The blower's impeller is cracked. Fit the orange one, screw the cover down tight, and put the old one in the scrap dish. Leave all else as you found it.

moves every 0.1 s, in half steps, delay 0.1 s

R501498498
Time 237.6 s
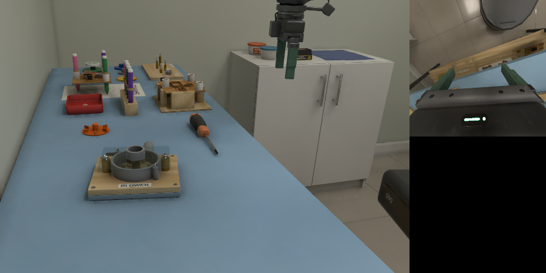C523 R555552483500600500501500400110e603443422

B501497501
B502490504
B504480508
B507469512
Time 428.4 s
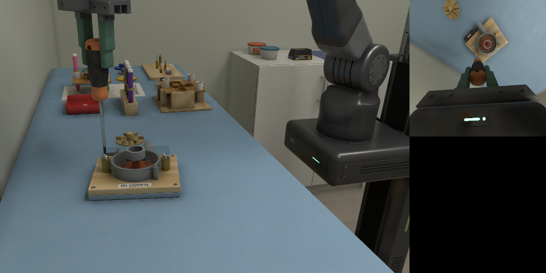C523 R459534405500600500598500479031e543463444

R502498501500388500500
R502498501500388500500
R502498501499388502500
R502500501499394502500
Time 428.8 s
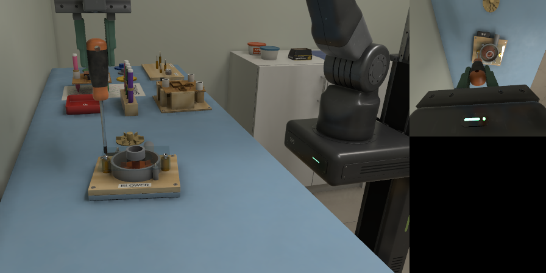C523 R459534405500600499581501559031e543463444

R502506501500434500500
R502514501500478500500
R500512503
R500504503500500500500
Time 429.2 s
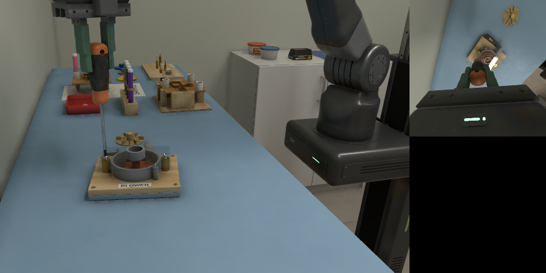C523 R459535405500600499568501574031e543463443

R502504501
hold
R502504501500506500500
R502504501500536500500
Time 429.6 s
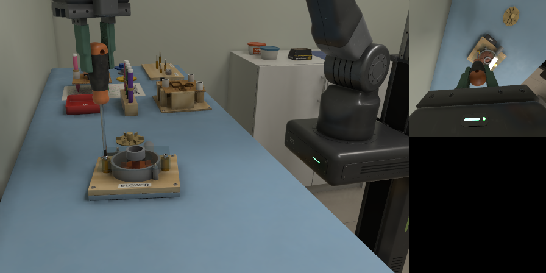C523 R459535405500600499569500573031e543463443

R503504503500566500500
R503504503500580500500
R503504503500584500500
R502504501500586500500
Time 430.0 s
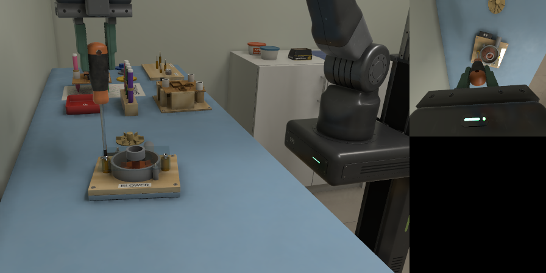C523 R459535405500600499598500519031e543463443

R502504501500584500500
R502504501500584500500
R502504501500584500500
R502504501499586502500
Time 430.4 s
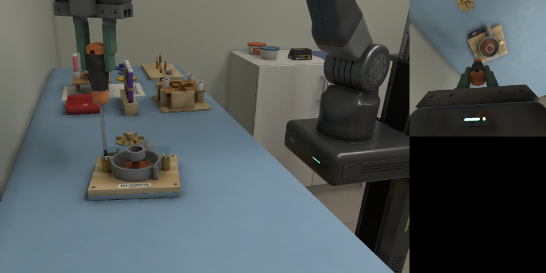C523 R460535405500600500594500465031e543463443

R503504500499586502500
R503504500499584502500
R502504501499584502500
R502504501499586502500
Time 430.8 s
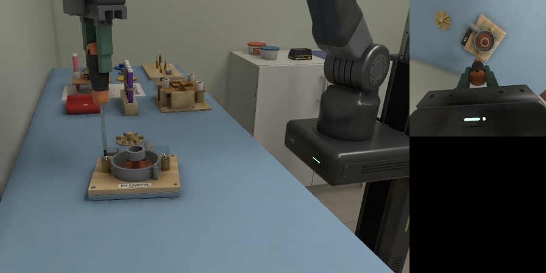C523 R460535405499600500549501413031e543463443

R500504500500588500500
R500504500500588500500
R502504501499584502500
R502504501499564502500
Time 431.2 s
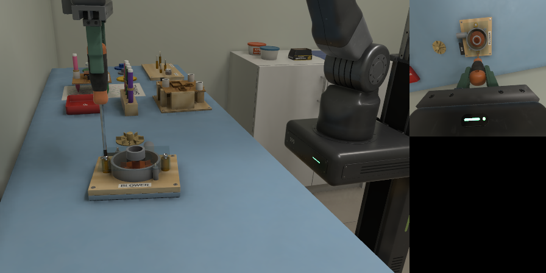C523 R460535404500600501498501400031e543463443

R502504501499544502500
R500504500499536502500
R500504500499534502500
R499504502500534500500
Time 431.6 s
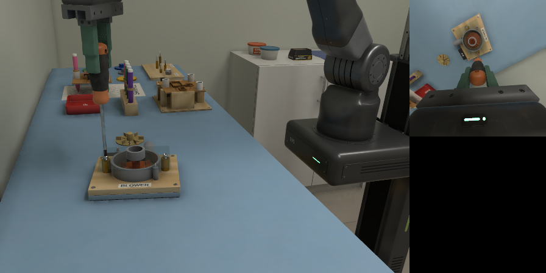C523 R460535404500600501473501404031e543463443

R500504503499534502500
R502504501499534502500
R502504501499534502500
R502504501500534500500
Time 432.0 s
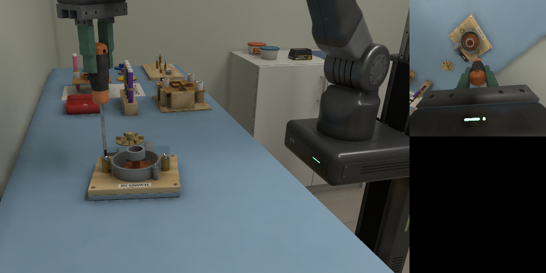C523 R460535404500600501454501411031e543463443

R502498501500492500500
hold
hold
hold
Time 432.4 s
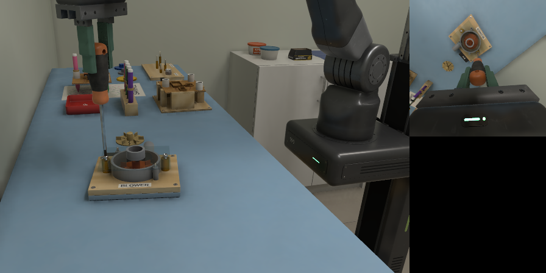C523 R460535404500600501457501410031e543463443

hold
R502482501
R503466503
R506452508498502499500
R513448516495506496500
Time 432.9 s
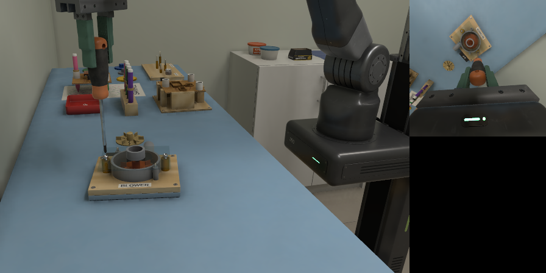C523 R460531404500600501457501410031e544462444

R528466533492512494500
R541488548486520491500
R555502563483526486500
R564508573480530484500
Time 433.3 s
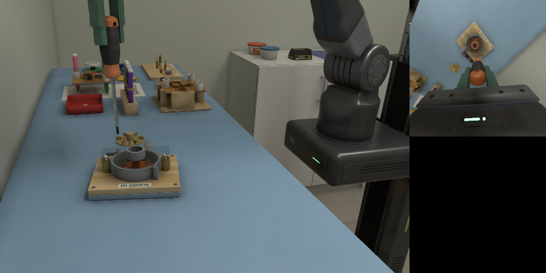C523 R467525412505600493446497416031e550454453

R566510577478532482500
R566508577478532482500
R565508576480532481500
R566508574481532482500
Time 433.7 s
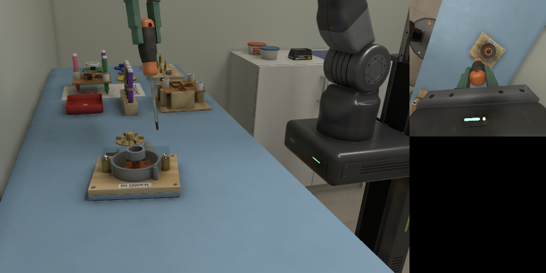C523 R483528431515595472425493435031e561446467

R565508576480532484500
R565506576480532484500
R563506575478532482500
R562510573481532482500
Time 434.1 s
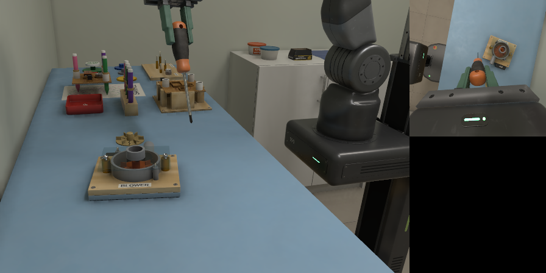C523 R495530445517588455411494454031e572441478

R553518564484528485500
R544532551486522489500
R528556533491512492500
R513578516497506495500
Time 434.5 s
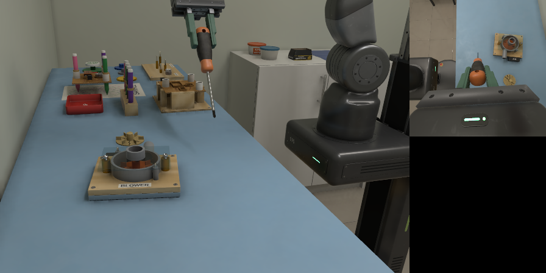C523 R506536458515580441404499473031e575441482

R505590504500502497500
R502588504
R496576517
R491564534
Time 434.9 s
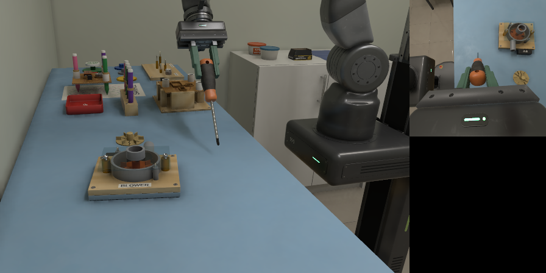C523 R506555460516579441403500474031e562444483

R489562545
R486570548
R489574542
R492574535
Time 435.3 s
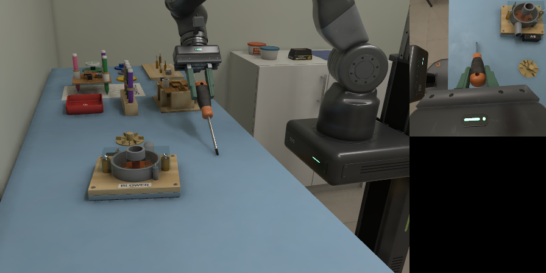C523 R503571470516578439403500474032e548451488

R495566525
R497554516
R498540509
R501530506504500501518
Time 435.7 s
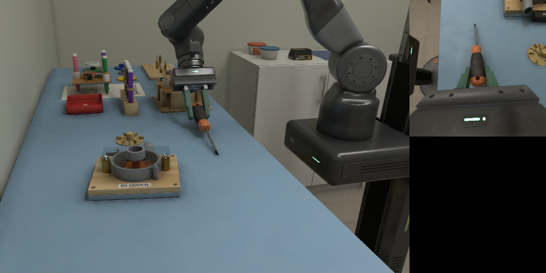C523 R502583474517578439403500474032e538458491

R502516501
R503506500
hold
R503498500502500501500
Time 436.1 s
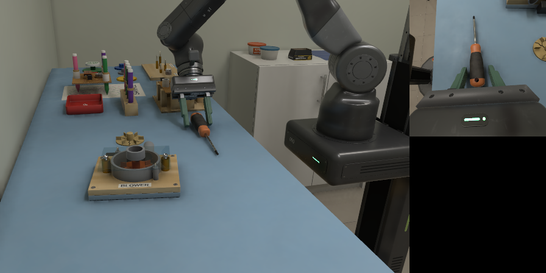C523 R502586475516578440403500474050e536459491

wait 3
R501498498
hold
R501500498
R501500498
hold
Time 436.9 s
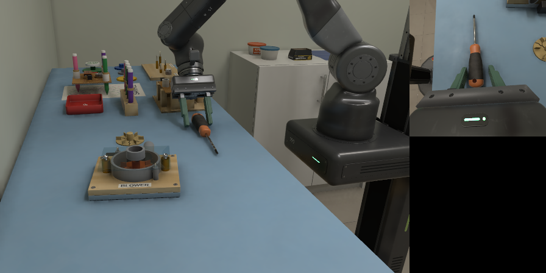C523 R502586475516579441403500474050e536459491

hold
R501482498
R501464498500500500485
R497448495503500503500
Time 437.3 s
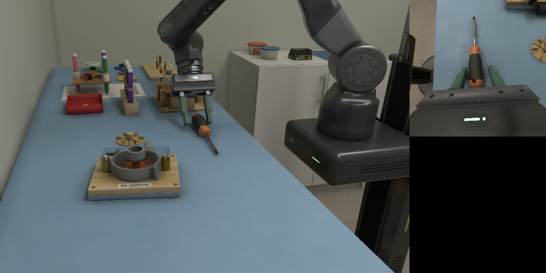C523 R502582474516579441403500474050e539457491

R485442490507500503500
R465458479517500504500
R443480469526500506500
R423494458534500509500
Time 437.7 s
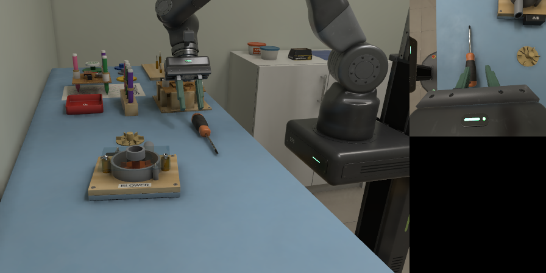C523 R494574470513586451403500474035e546452484

R414498453540500512500
R411496451542500511500
R411496454541500513500
R418496459538500513500
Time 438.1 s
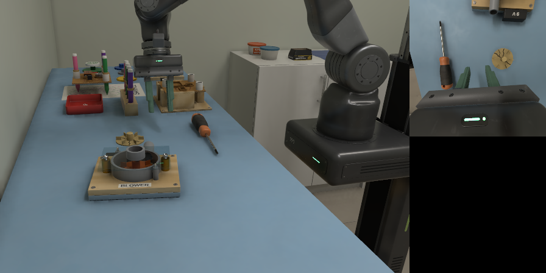C523 R474573460506598480404500474035e542455471

R431496464532500511500
R449496474525500507500
R469498485516500505500
R485498493507500503500
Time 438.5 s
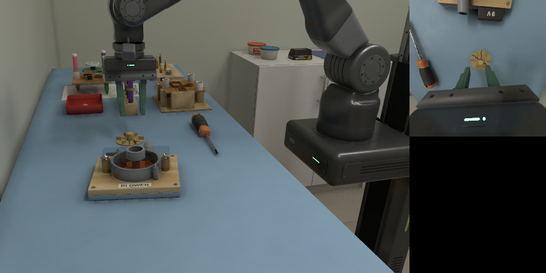C523 R462572454500600499404500474035e537460462

hold
hold
hold
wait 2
R502498504
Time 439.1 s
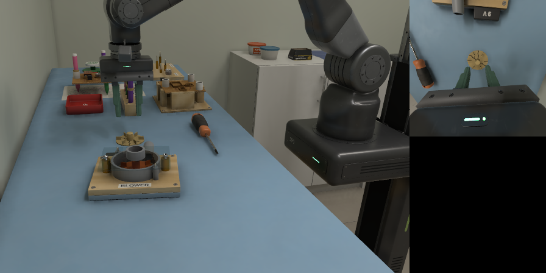C523 R462572453500600500404500474035e537460462

hold
R502500501
hold
hold
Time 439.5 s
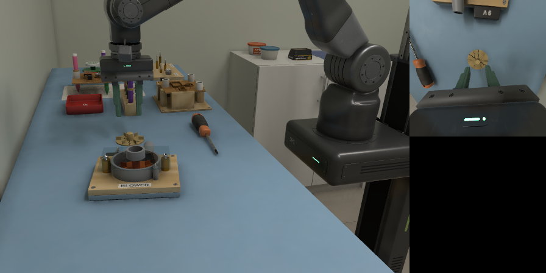C523 R461573454500600500404500474035e537460462

R501512498
R501528498
R501540498
R503542500
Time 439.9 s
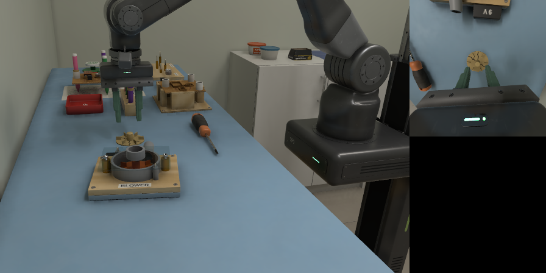C523 R461578453500600500404500474035e534463461

R503538500
R503528500
R502516501
hold
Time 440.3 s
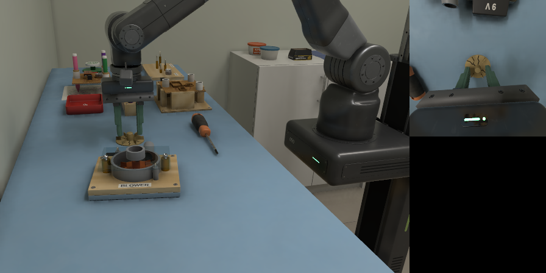C523 R462585453500600500404500474035e531465460

hold
hold
hold
R503498500500500500465
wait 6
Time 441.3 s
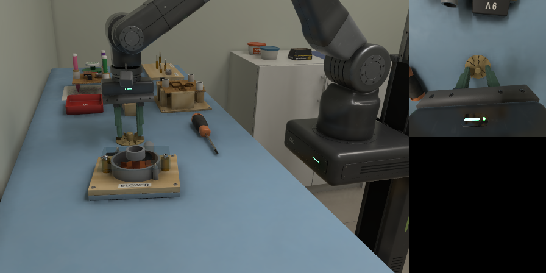C523 R462585453500600500404500474035e532465460

hold
hold
hold
R500496500
R500484500
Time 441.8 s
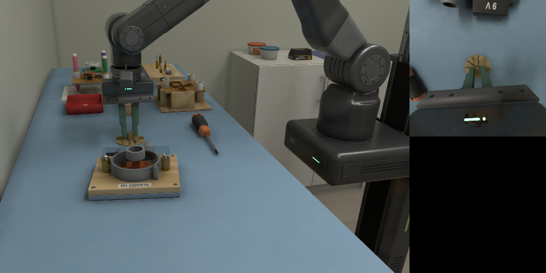C523 R462585453500600500404500474014e532465460

R502468501
R501448506
R494438513
R479452529
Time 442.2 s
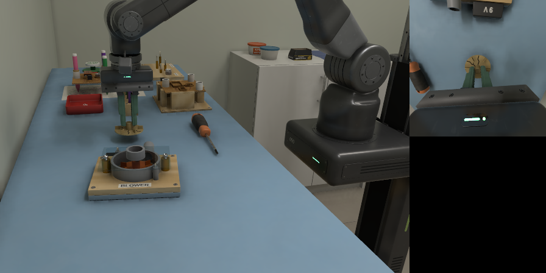C523 R461575455500600500404500474014e536461462

R465474549
R453490567
R444496578
R442500581
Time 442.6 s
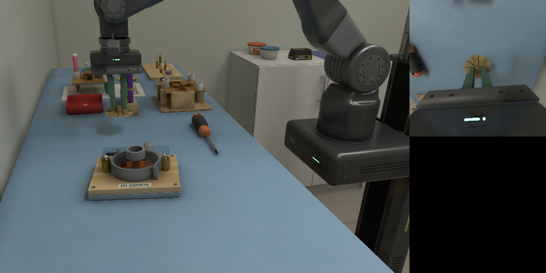C523 R450571468500600500404500474014e530465469

R442502581
R443500580
R443500580
R443500580
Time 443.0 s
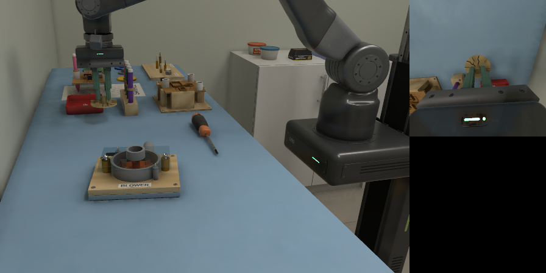C523 R436572488500600500404500474014e520473477

R441500579
R441500579
R445502577
R455502564
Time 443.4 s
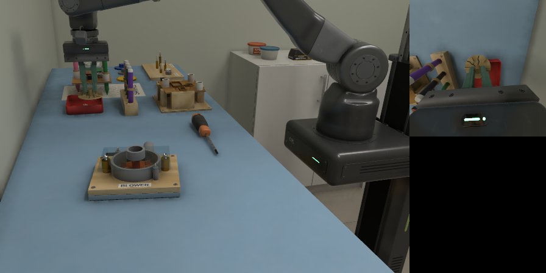C523 R424572503501600500404500474014e510485485

R465502549
R480508528
R494518511
R500512500
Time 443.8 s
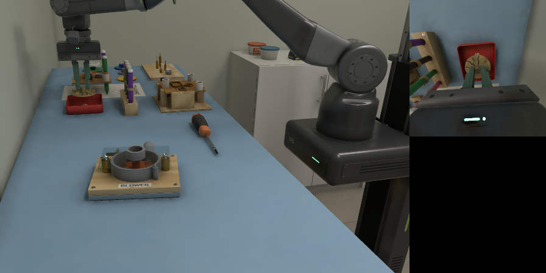C523 R419575511500600500404500474014e506492489

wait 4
R503498497
hold
R503496497
R503496497
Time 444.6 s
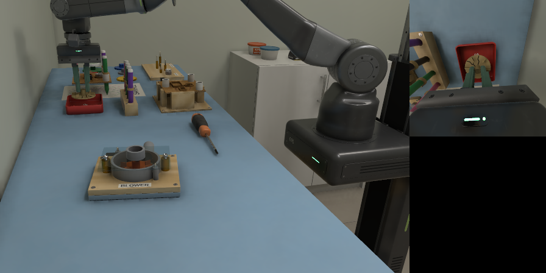C523 R419575510500600500404500474014e506492489

hold
hold
R503510500
R504522501
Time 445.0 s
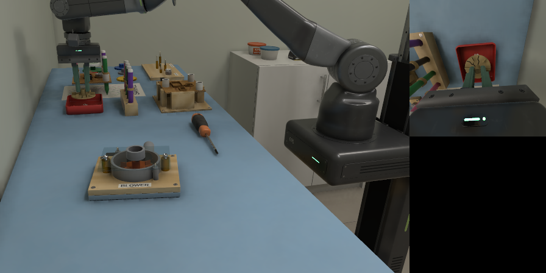C523 R419576510500600500404500474014e506493489

R504528501
R504528501
R503526500
R501518498
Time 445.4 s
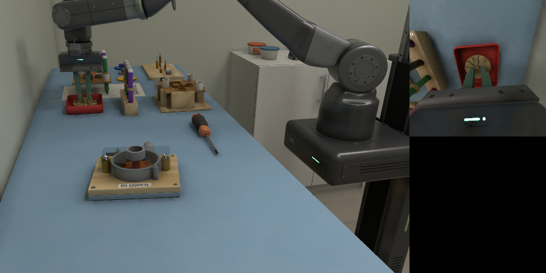C523 R419583511500600500404500474014e505495489

R501508498
hold
hold
R503500500500500500521
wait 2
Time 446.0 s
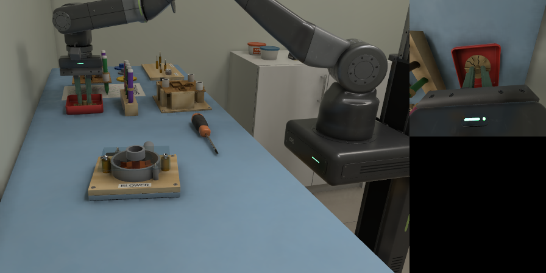C523 R419584511500600500404500474014e504495489

hold
hold
hold
R501488498
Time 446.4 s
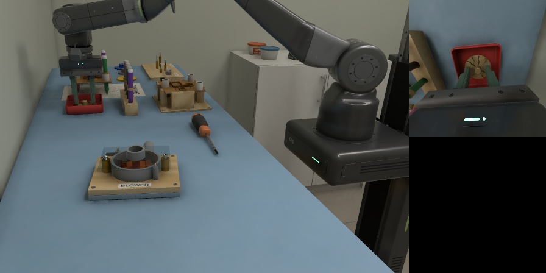C523 R419584511500600500404500474035e504495489

R501474498
R503454500
R504432498
R514418496502500501540
